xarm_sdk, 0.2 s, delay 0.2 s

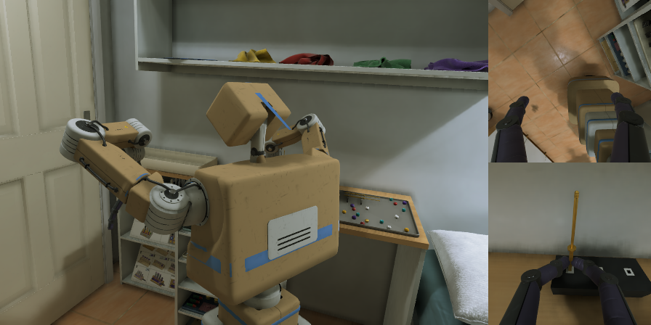R 528 -633 70, 44 -76 -47, -86 -50 0, 1, tips 0 -7 146, 0 10 146. L 409 217 32, 0 0 -100, 0 -100 0, 126, tips 0 75 146, 0 -74 147. Base. Camera -607 621 521, 73 -64 -25, -65 -76 5
right.set_servo_cartesian([527.7, -633.5, 70.0, 179.6, -62.1, -59.4])
right.set_gripper_position(6)
right.move_thumb(0.0, -7.4, 145.8)
right.move_index(0.0, 10.2, 146.1)
left.set_servo_cartesian([408.7, 216.5, 32.3, -180.0, 0.1, 0.0])
left.set_gripper_position(850)
left.move_thumb(0.0, 74.6, 146.0)
left.move_index(0.0, -74.0, 146.6)
base.move(0.0, 0.0, 0.0)

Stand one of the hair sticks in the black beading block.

right.set_servo_cartesian([527.8, -633.4, 70.0, 179.6, -62.1, -59.4])
right.set_gripper_position(150)
right.move_thumb(0.0, -19.5, 145.9)
right.move_index(0.0, 19.6, 146.3)
left.set_servo_cartesian([408.8, 216.6, 32.1, -180.0, 0.0, 0.0])
base.move(0.0, 0.1, 0.0)
